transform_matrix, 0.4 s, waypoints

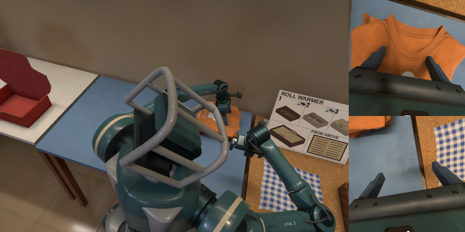R 437 -117 1003, 32 14 -94, 40 -92 0, 110. L 668 89 885, 14 -36 -92, -92 -39 1, 92. Base. Camera -206 -237 1808, 53 43 -73, 66 -75 4
right matrix: 0.860 0.401 0.317 0.437 0.375 -0.916 0.140 -0.117 0.346 -0.001 -0.938 1.003; gripper: 0.110
left matrix: 0.362 -0.922 0.138 0.668 -0.850 -0.387 -0.358 0.089 0.383 0.012 -0.924 0.885; gripper: 0.092
base: 0.000 0.000 0.000

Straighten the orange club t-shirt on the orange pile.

right matrix: 0.857 0.396 0.328 0.437 0.372 -0.918 0.137 -0.117 0.356 0.005 -0.935 1.002
left matrix: 0.365 -0.919 0.150 0.668 -0.851 -0.395 -0.347 0.089 0.378 -0.001 -0.926 0.881; gripper: 0.085
